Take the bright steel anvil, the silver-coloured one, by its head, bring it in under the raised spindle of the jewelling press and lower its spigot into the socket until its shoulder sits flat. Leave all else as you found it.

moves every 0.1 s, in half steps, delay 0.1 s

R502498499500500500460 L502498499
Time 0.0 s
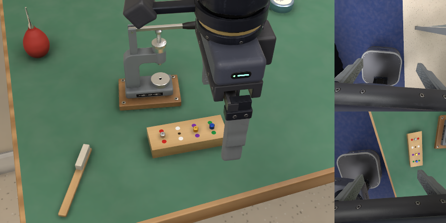C547 R510598340500600500490500599110e585525323 L484606255500600500490500599110e543532206

R499504503499500507460
R494514512498498519460
R492524520496498529500
R490528525494498534460
R489532528496498538460
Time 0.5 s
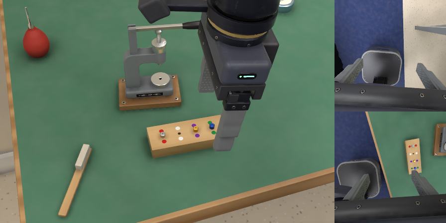C547 R509602343485599497489501599079e589525321 L484606255500600500490500599110e543532207

R489532528494496538460
R489530528494496538460
R489530528494498538500
R491532527494498538500
R491532527496498538500
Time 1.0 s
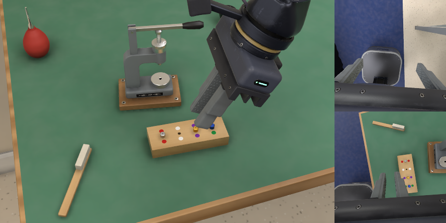C547 R505612351451587491485502599017e594526321 L484606255500600500490500599110e543532207

R491530527497498535500
R491526522496496533500
R492524520497498530500e476508534
R491522518497498526500e471508532
R492518515498498523500e481514538
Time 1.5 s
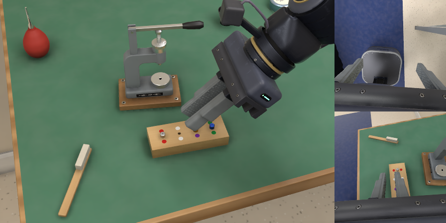C547 R502620358428568486483502598017e591528329 L484606255500600500490500599110e543532207

R491516518498500523500e516530557
R491518513498500523500e549552574
R488520508498498523500
R488516503497498517500
R491508500498500510500
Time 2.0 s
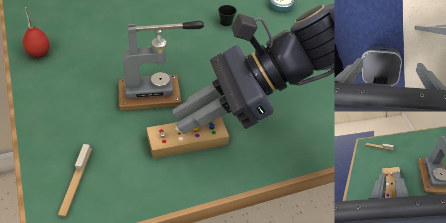C547 R498625362415550483481500598017e597539345 L484606255500600500490500599110e543532206

hold
hold
hold
hold
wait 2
R504496498
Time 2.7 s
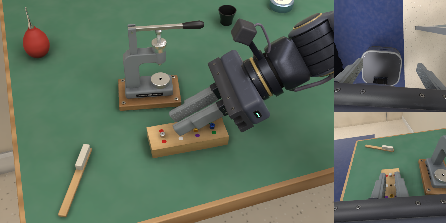C547 R497626362414548483481500598017e600544350 L484606255500600500490500599110e543532206

hold
hold
R501498497
R488506494
R476512492
R475512494
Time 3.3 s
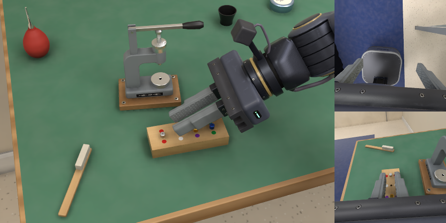C547 R496626361414548483481500598017e600544351 L484606255500600500490500599110e543532207

R482510495
R489506496
hold
R499498498
R501498497500500500483
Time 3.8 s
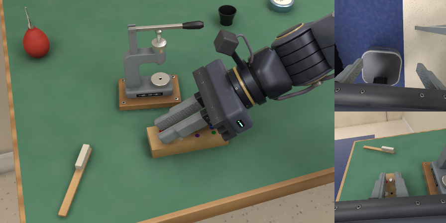C547 R491629360414548483481500598017e599549356 L484606255500600500490500599110e543532206

hold
hold
hold
R502498499
hold
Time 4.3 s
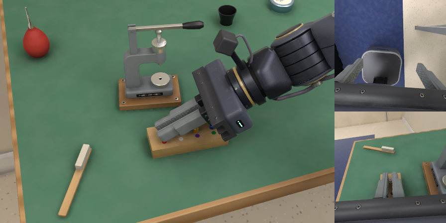C547 R491629360414548483481500598007e599549356 L484606255500600500490500599110e543532206

hold
hold
R502494499
R502488499
R502484499
R502484499
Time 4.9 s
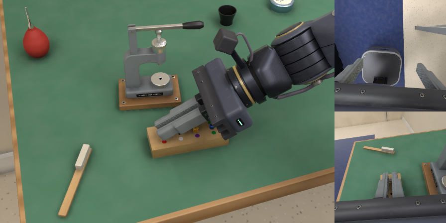C547 R491628360414548483481500598006e599548355 L484606255500600500490500599110e543532206

R501482506501502502500
R500480513501506502500e498484486
R502484517500520500500
R500490518500530500500
R501492520501534502500
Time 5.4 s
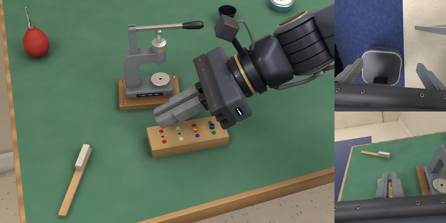C547 R491624363413548489488500599006e599545351 L484606255500600500490500599110e543532207

R501494515500532500500
R502496514500534500500e581650563
R504496518500536500500e554656561
R502494523500538500500e514620549
R501494521502538499500e485580538
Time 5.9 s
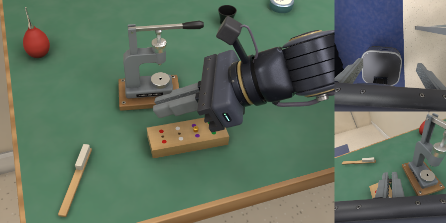C547 R491623368414548517520501598006e617574364 L484606255500600500490500599110e543532207

R501496521502538499500e469552533
R503496521500538500500e460526528
R503496521500538500500e450510526
R503496521500538500500e443502525
R503498521500538500500e438496523
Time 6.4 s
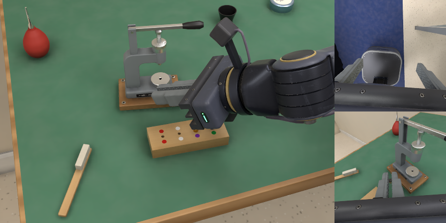C547 R491622374425548546552501585006e609587372 L484606255500600500490500599110e543532206

R502498519502538499500e433492523
R502498519502538499500e427490520
R502496519500538500500e430488516
R505498520500538500500e430488512
R507498519500538500500e430490507
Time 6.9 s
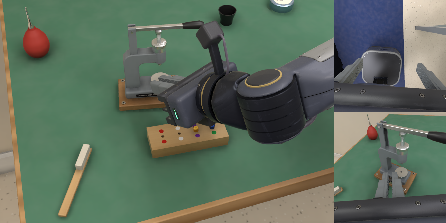C547 R491622380445548569579501562007e591585378 L484606255500600500490500599110e543532206

R505498520500530500500e449498505
R505498520502522499500
R508500521500512500500
R507500519500504500500
R506502513
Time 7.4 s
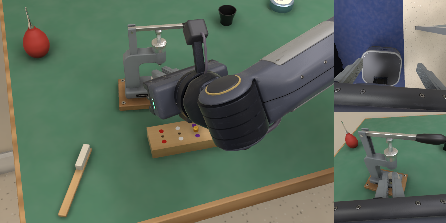C547 R493622386464548580591501541007e580584379 L484606255500600500490500599110e543532206

R503500505
hold
hold
R502498499
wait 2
R500498504
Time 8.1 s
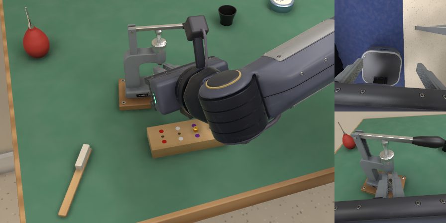C547 R493623388464548580591500541007e581584379 L484606255500600500490500599110e543532206

R494500512
R494502512
R498500505
hold
R502500499
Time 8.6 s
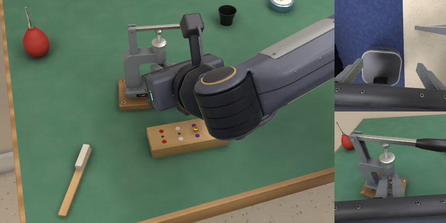C547 R492623390464548580591500541007e581585379 L484606255500600500490500599110e543532206

hold
hold
R501500497
hold
R503502496
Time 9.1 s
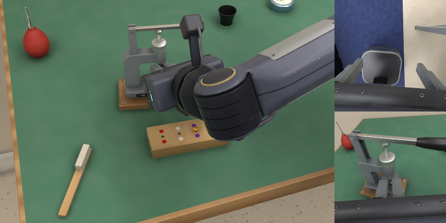C547 R492624390464547580591500541007e581585379 L484606255500600500490500599110e543532206

R503502496
R502504499
hold
R502506499
R502508499
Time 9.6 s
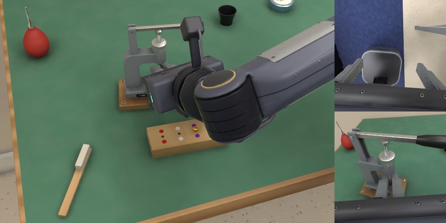C547 R492624390464547581591500541007e581585379 L484606255500600500490500599110e543532206

hold
R502500499
hold
hold
R502500499500500500511
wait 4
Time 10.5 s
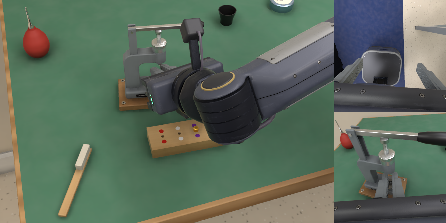C547 R492625390464547580591500541014e581585379 L484606255500600500490500599110e543532206

R503496496 L503498496
R506492490e500502500
R512484479e499496498
R521472456e496484495
R530460434e490474494
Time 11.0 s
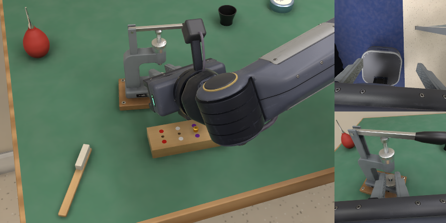C547 R493624388464547580591500541018e581585379 L484606255500600500490500599110e544532206

R534456428e487456486
R530462437e490432478
R521474456e493436477
R509488482e498470487
Re500492496
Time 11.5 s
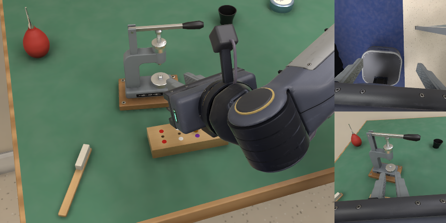C547 R500615372464547580591500541018e579572375 L484606254500600500490500599110e543532206

R502498499
hold
hold
hold
hold
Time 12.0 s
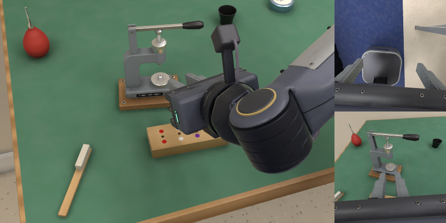C547 R500615372464547580591500541018e579571374 L484606255500600500490500599110e544532206

hold
hold
hold
hold
hold
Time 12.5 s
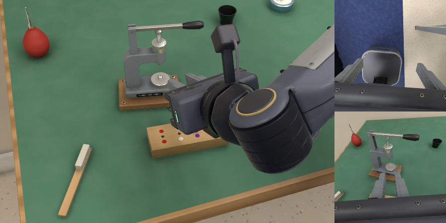C547 R500615372464547580591500541018e579571375 L484606255500600500490500599110e544532206

done
